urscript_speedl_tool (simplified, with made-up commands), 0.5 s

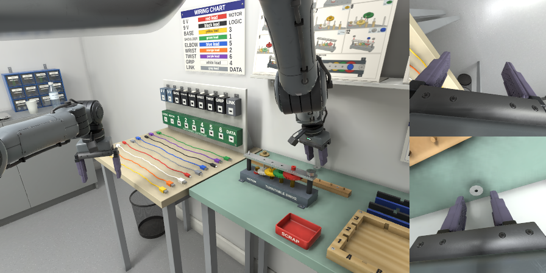R 394 431 864, 27 95 17, -54 0 84, 45. L -351 385 726, 0 100 0, -98 0 -18, 94. Base. Camera 1261, -2 35 94, 100 5 0

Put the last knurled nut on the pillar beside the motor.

right: speedl(in_tool([0.015, -0.002, 0.036, 0.00, -0.01, -0.01]), a=5)
right: rq_move(134)
left: speedl(in_tool([0.000, 0.000, 0.000, 0.00, 0.00, 0.00]), a=5)
left: rq_move(0)
set_base([0.000, 0.000, 0.000])
